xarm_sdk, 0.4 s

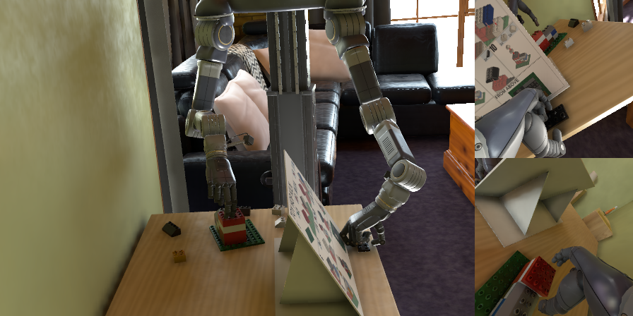R 517 -101 106, 6 -11 -99, 87 48 0, 77, tips 15 0 124, 24 92 125, 6 93 125, -10 40 62, -21 40 57. L 515 276 -3, 0 0 -100, -19 98 0, 25, tips 16 -19 106, 17 -74 108, 6 -43 74, -10 -40 66, -22 -39 60. Base. Camera 2005 337 777, -92 -24 -32, -23 97 -8
right.set_servo_cartesian([516.5, -100.5, 106.0, 180.0, 7.2, 119.0])
right.set_gripper_position(685)
right.move_thumb(14.8, 0.2, 123.9)
right.move_index(23.5, 92.5, 125.5)
right.move_middle(6.0, 92.7, 125.5)
right.move_ring(-9.9, 40.0, 62.0)
right.move_little(-21.4, 39.9, 57.0)
left.set_servo_cartesian([514.5, 275.7, -3.3, 179.8, -0.2, -168.8])
left.set_gripper_position(219)
left.move_thumb(16.2, -19.1, 106.2)
left.move_index(16.6, -74.4, 107.6)
left.move_middle(6.0, -43.1, 73.8)
left.move_ring(-9.9, -39.9, 65.7)
left.move_little(-21.6, -39.3, 59.6)
base.move(0.0, 0.0, 0.0)

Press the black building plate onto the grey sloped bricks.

right.set_servo_cartesian([448.5, -122.5, 110.2, 181.8, 4.4, 140.3])
right.set_gripper_position(686)
right.move_thumb(14.7, -0.1, 124.0)
right.move_index(23.5, 93.2, 125.3)
right.move_middle(5.9, 93.4, 125.5)
right.move_ring(-9.9, 40.0, 64.5)
right.move_little(-21.4, 38.9, 58.9)
left.set_servo_cartesian([513.9, 276.0, -4.0, 179.8, -0.2, -168.8])
left.set_gripper_position(143)
left.move_thumb(16.9, -23.8, 106.2)
left.move_index(17.0, -65.7, 107.6)
left.move_middle(6.0, -43.1, 73.9)
left.move_ring(-9.9, -39.9, 65.8)
left.move_little(-21.4, -39.3, 59.7)
base.move(0.1, -0.2, 0.0)
